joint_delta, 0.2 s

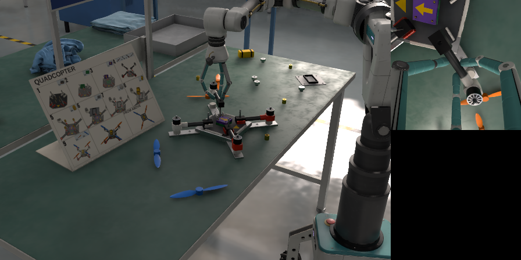R joints 99 41 -96 113 93 -87 115, 553 -137 81, -4 -2 -100, 73 -68 -1, 23, tips 0 -20 199, 13 7 197, -16 11 199. Torso joints 295. Base. Camera 424 1435 817, 12 -87 -49, -99 -13 0

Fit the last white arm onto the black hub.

R496499485501489515502485t500502499i491495496m505501499 T499 B500500500
